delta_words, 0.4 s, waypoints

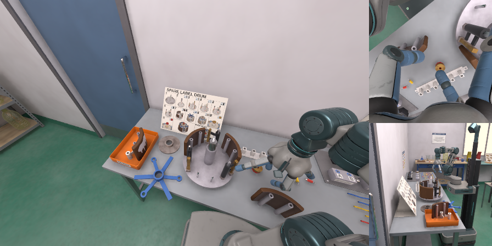R 318 476 212, 0 100 0, 11 0 99, 36, tips 0 -28 157, 124 0 138, 0 27 157, -124 0 139. Base. Camera 739, 0 71 70, 100 0 0

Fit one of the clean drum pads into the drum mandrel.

R right 90 down 78 near 31 cw 21 open 1i500500500m500500500r500500499 B500500500
